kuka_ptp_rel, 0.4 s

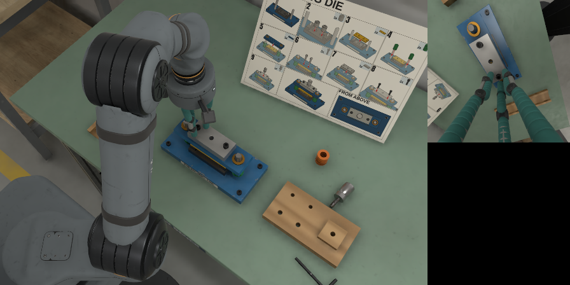R joints 52 -74 23 111 -15 54 -96, 470 3 131, 0 0 -100, -97 -25 0, 25. Torso joints 784. Camera 111 -365 970, 36 32 -88, 61 -79 -4

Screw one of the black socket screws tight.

PTP_REL {A1 0.05, A2 0.14, A3 0.29, A4 -0.07, A5 0.43, A6 -0.34, A7 -0.33}
